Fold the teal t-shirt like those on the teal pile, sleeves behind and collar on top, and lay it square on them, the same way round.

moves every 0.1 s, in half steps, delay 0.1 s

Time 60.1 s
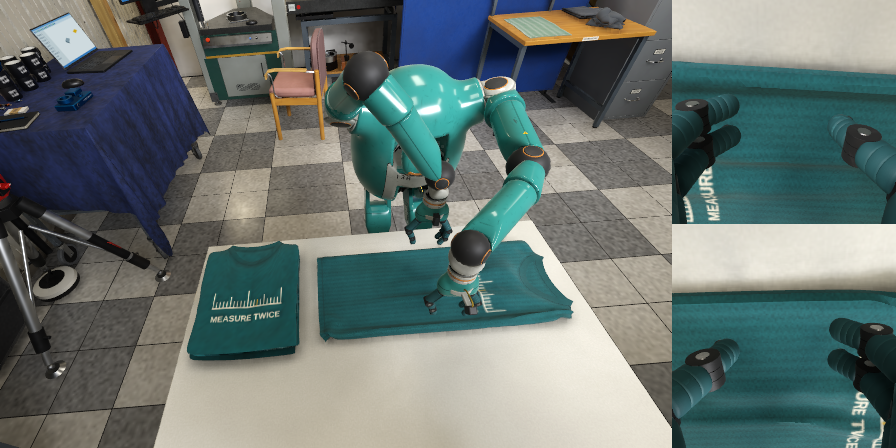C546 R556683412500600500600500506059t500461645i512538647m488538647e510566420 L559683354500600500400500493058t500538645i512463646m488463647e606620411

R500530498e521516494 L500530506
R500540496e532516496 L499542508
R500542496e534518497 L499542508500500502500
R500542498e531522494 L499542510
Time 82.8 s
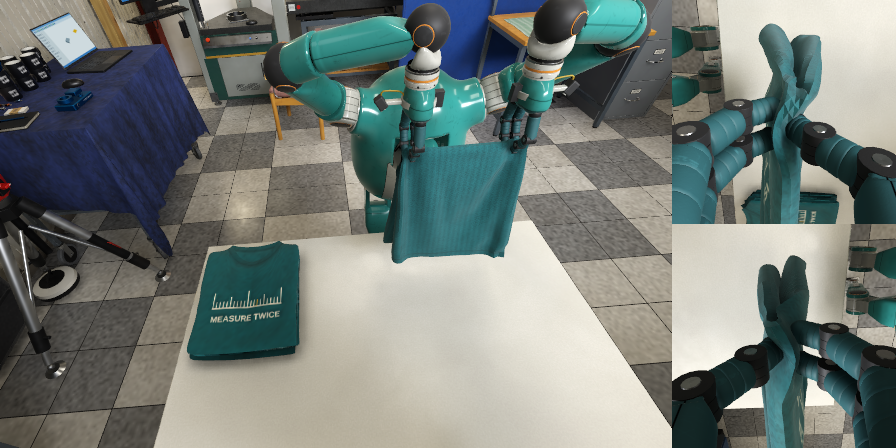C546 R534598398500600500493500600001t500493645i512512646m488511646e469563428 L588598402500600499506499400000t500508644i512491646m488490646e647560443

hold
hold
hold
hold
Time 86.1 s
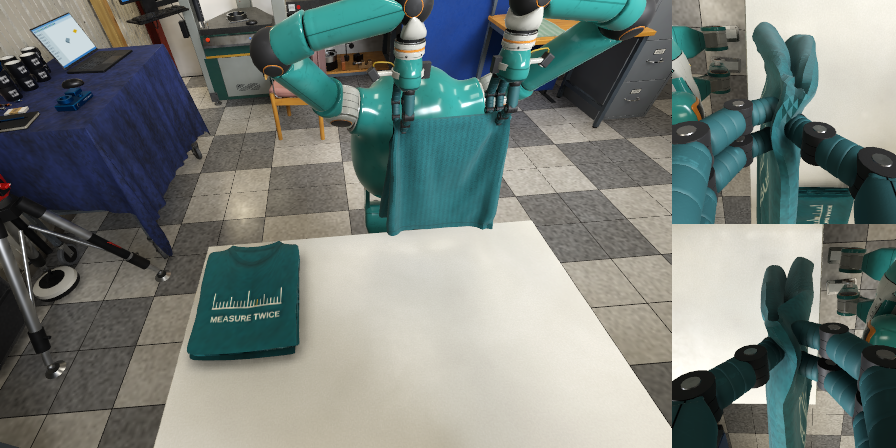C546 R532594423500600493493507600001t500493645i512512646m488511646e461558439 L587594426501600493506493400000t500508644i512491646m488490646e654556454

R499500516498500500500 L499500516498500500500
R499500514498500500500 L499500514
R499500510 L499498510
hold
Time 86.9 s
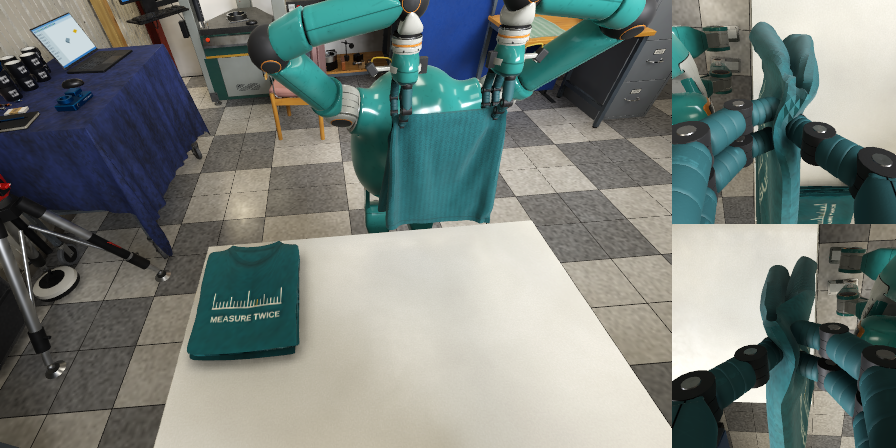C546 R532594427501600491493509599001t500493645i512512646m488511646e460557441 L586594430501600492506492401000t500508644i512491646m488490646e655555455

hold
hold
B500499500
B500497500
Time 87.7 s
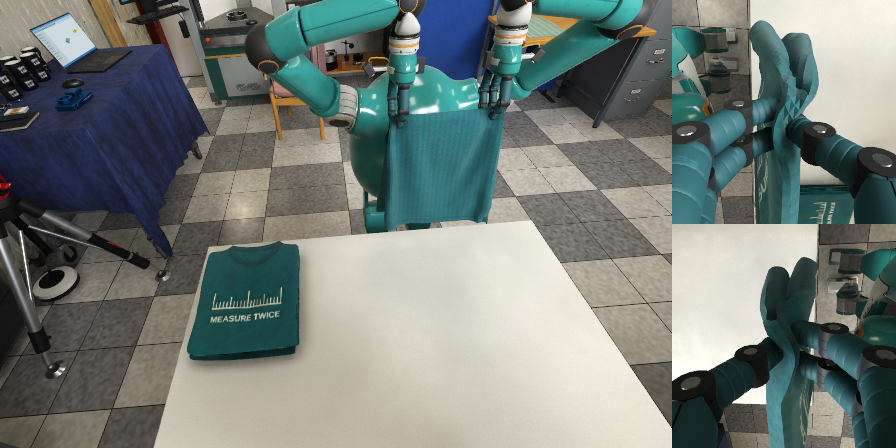C546 R529594427501600491493509599001t500493645i512512646m488511646e457557440 L584594430501600491506491401000t500508644i512491646m488490646e651555455

B500484500
B501482500
B501480500
B500477501
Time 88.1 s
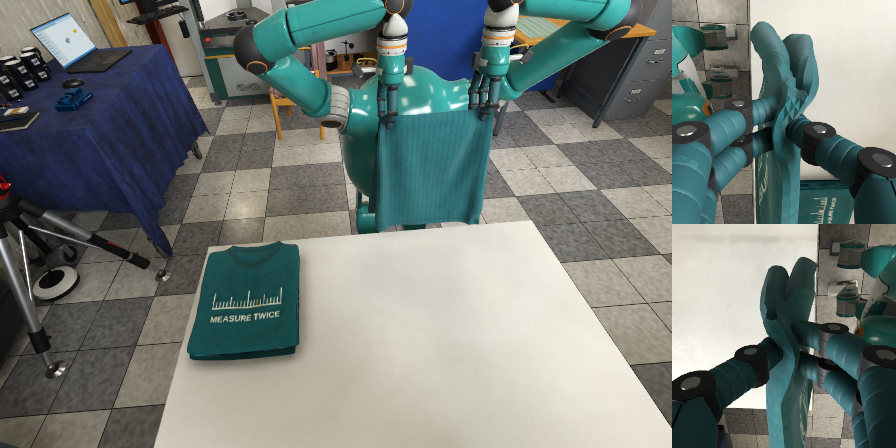C546 R522594426501600491493509599001t500493645i512512646m488511646e449557440 L576594430501600491506491401000t500508644i512491646m488490646e644555454

L500500500 B500475501
B500473500
B500472500
B501470500
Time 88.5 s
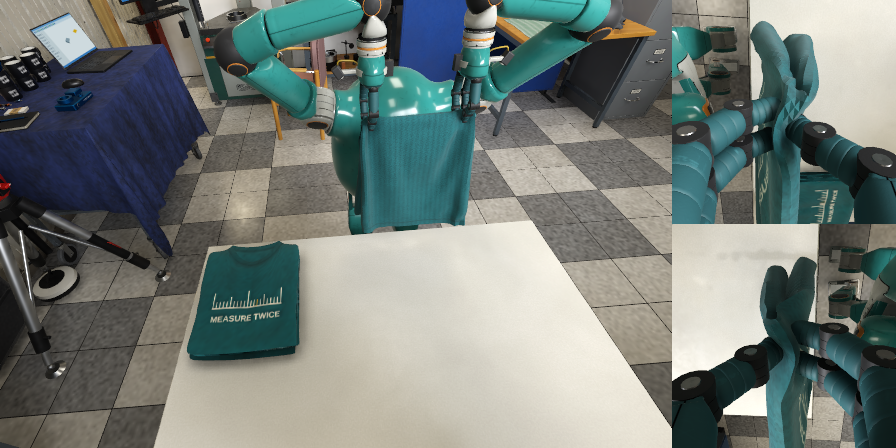C546 R511594426501600491493509599001t500493645i512512646m488511646e437557439 L565594429501600491506491401000t500508644i512491646m488490646e632555454

B501468500
B501467500
B500465500
B500464501
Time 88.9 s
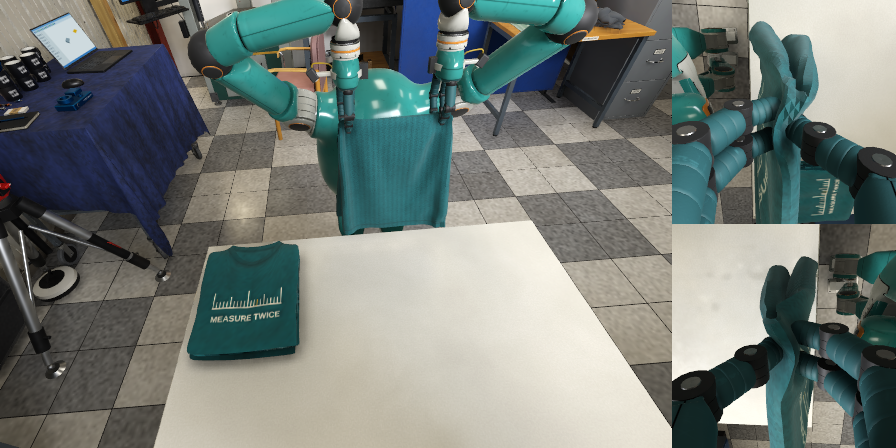C546 R497594424501600491493509599001t500493645i512512646m488511646e423557437 L551594428501600491506491401000t500508644i512491646m488490646e618555452

B501463501
B501462500
B500461500
B500461500
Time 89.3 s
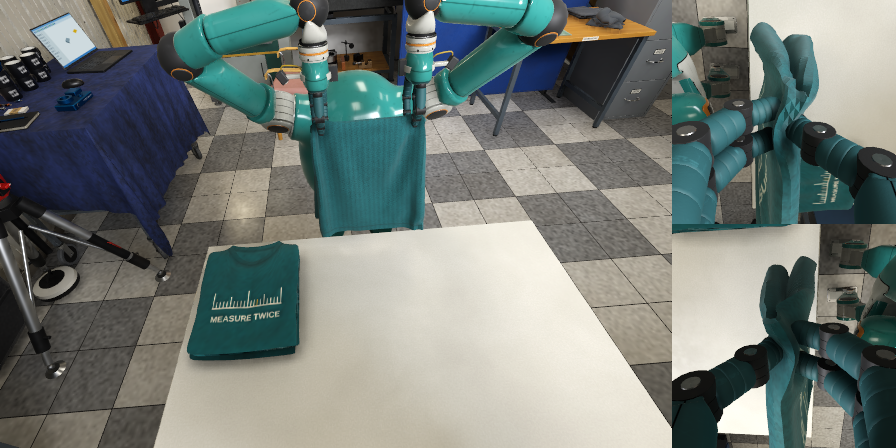C546 R480594423501600491493509599001t500493645i512512646m488511646e407557436 L535594426501600491506491401000t500508644i512491646m488490646e601555451

B501461500
B501460500
B501460501
B501460501
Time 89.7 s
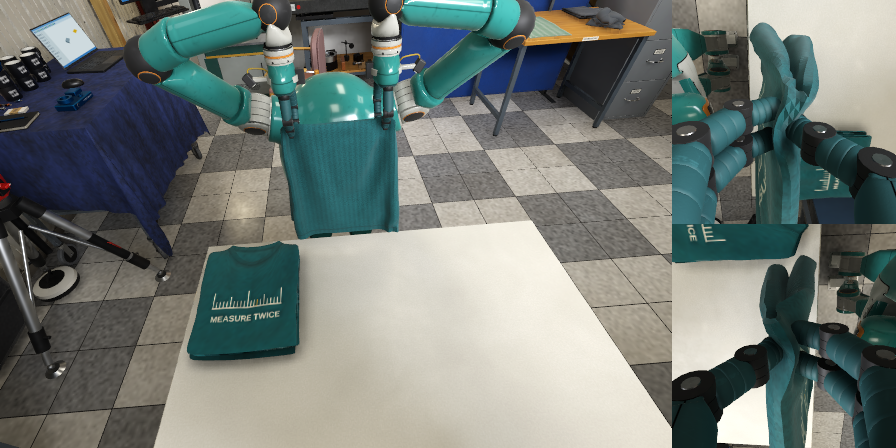C546 R465594422501600491493509599001t500493645i512512646m488511646e394557435 L520594425501600491506491401000t500508644i512491646m488490646e588555450

B500461500
B500461500
B500461500
B501462501
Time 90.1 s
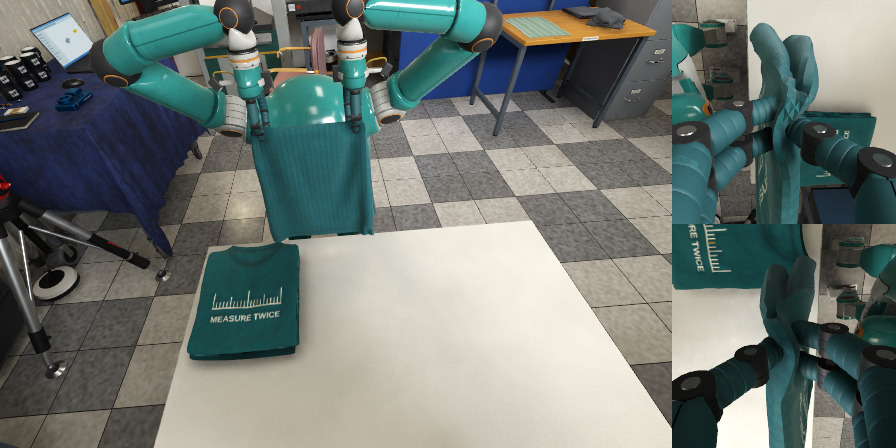C546 R446594420501600491493509599001t500493645i512512646m488511646e372557433 L501594424501600491506491401000t500508644i512491646m488490646e567555448

B501463501
B501465500
B500466500
B500467500
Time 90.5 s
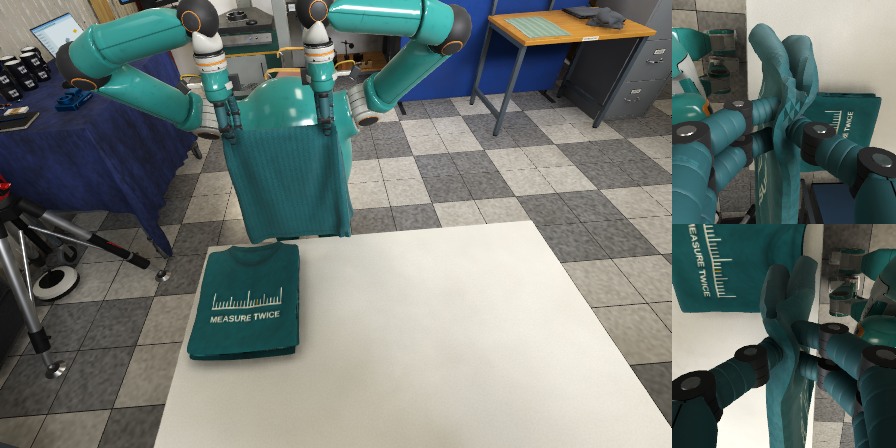C546 R430594418501600491493509599001t500493645i512512646m488511646e357557431 L485594422501600491507491401000t500508644i512491646m488490646e551555447

B500468500
B501470500
B501472501
B501474501
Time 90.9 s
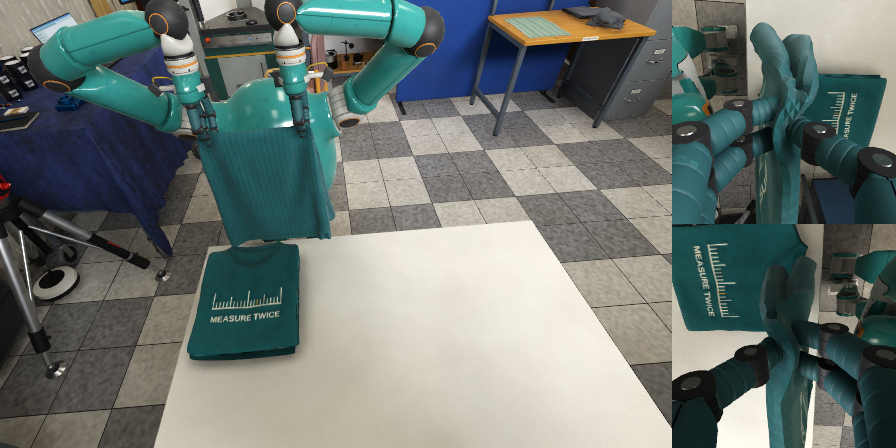C546 R416594417501600491493509599001t500493645i512512646m488511646e343557430 L471594421501600491507491401000t500508644i512491646m488490646e538555446

B500476500
R500498502 B500478500
B500480500
B500482500
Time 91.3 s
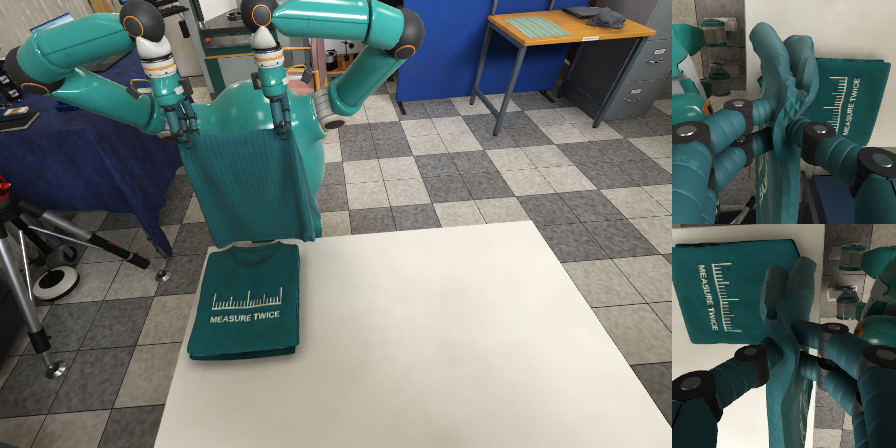C546 R407594416501600491493509599001t500493645i512512646m488511646e336557429 L462594420501600491507491401000t500508644i512491646m488490646e530555445

B500485500
B500487500
B500490500
B500492500
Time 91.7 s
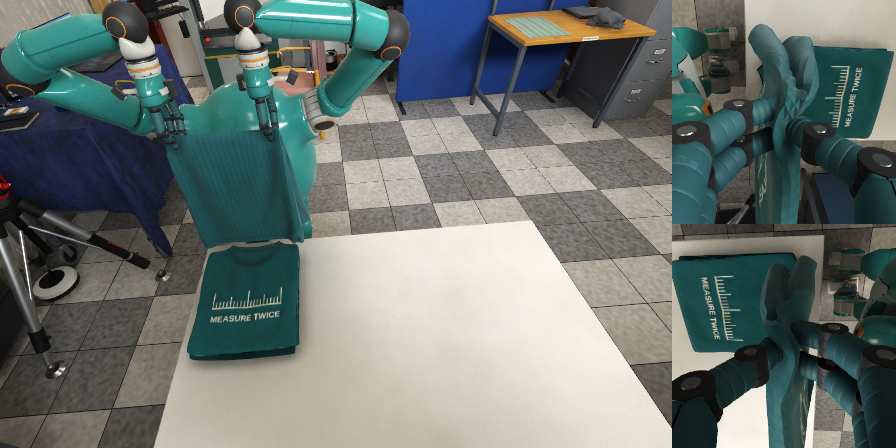C546 R400594416501600491493509599001t500493645i512512646m488511646e328557429 L455594420501600491507491401000t500508644i512491646m488490646e522555445

B501495500
hold
hold
hold
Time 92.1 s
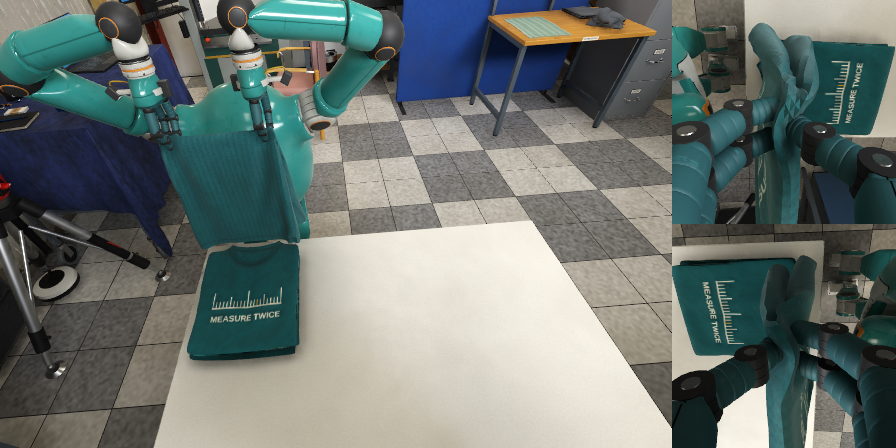C546 R398594415501600491493509599001t500493645i512512646m488511646e327557428 L453594419501600491507491401000t500508644i512491646m488490646e521555444

hold
hold
hold
hold
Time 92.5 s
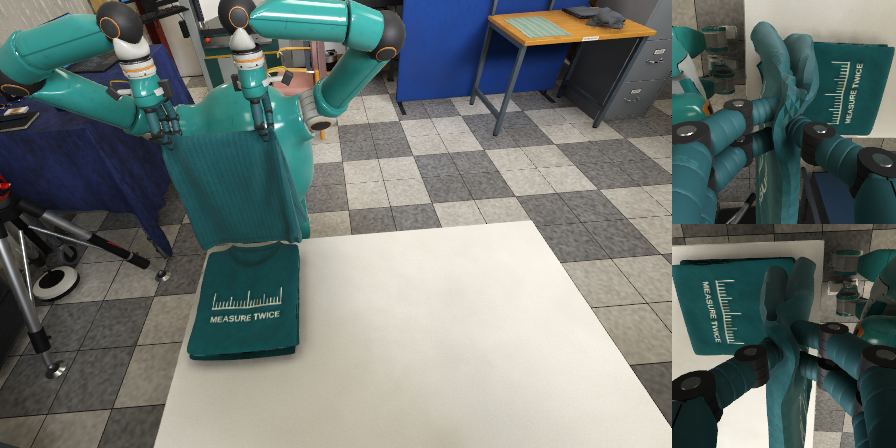C546 R398594416501600491493509599001t500493645i512512646m488511646e327557428 L453594419501600491507491401000t500508644i512491646m488490646e521555444

hold
hold
hold
hold
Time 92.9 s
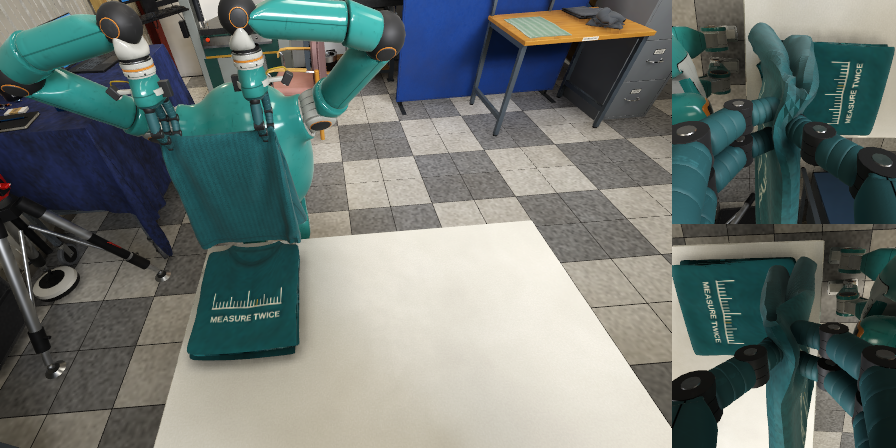C546 R398594416501600491493509599001t500493645i512512646m488511646e327557428 L453594419501600491507491401000t500508644i512491646m488490646e521555444

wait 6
E500509
E500531
E500558
E500574
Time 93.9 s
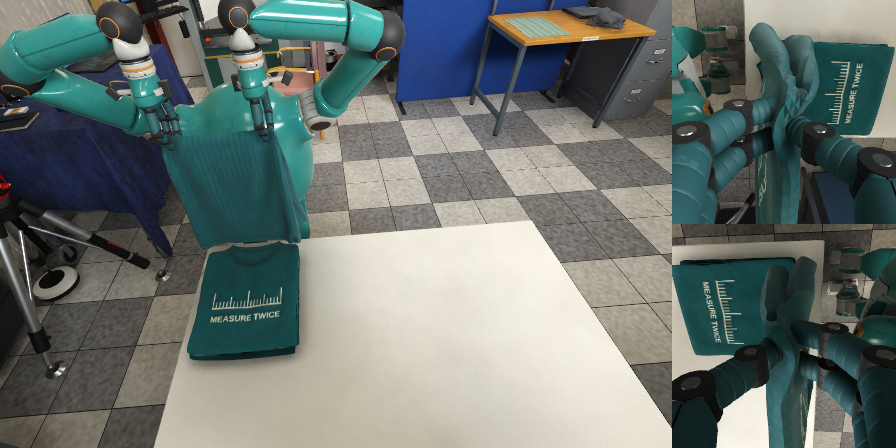C546 R398594416501600491493509599001t500493645i512512646m488511646e327557428 L453594419501600491507491401000t500508644i512491646m488490646e521555444

E500569
hold
hold
hold
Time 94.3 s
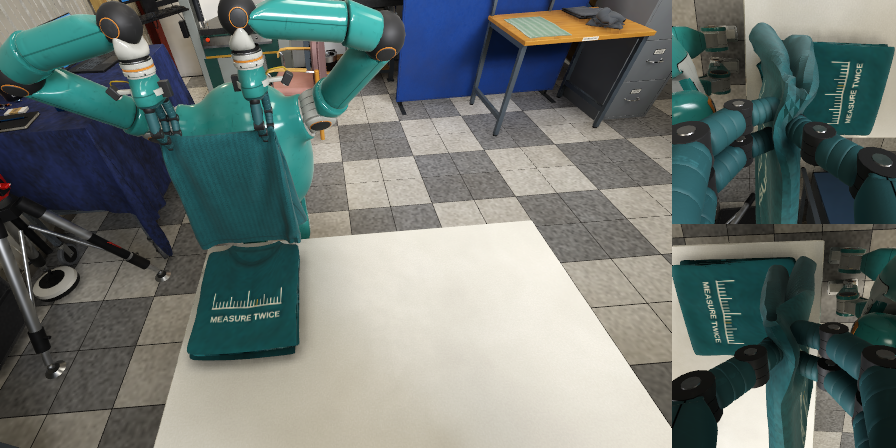C546 R398594416501600491493509599001t500493645i512512646m488511646e327557428 L453594419501600491507491401000t500508644i512491646m488490646e521555444

hold
hold
hold
hold
R498508504 L498510504
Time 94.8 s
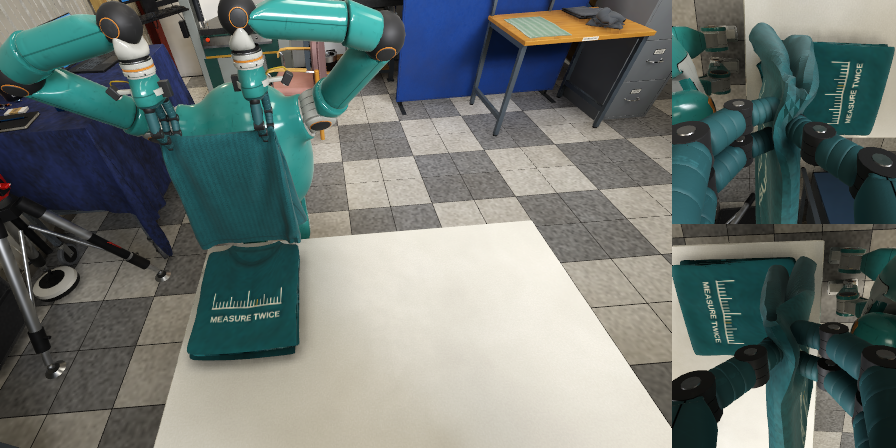C546 R398594416501600491493509599001t500493645i512512646m488511646e327557428 L453594419501600491507491401000t500508644i512491646m488490646e521555444

R493518507 L495518508e503510488
R491526511500502500500 L493526511e503516482
R493530511 L493530511
R493532509500500500500 L493532511
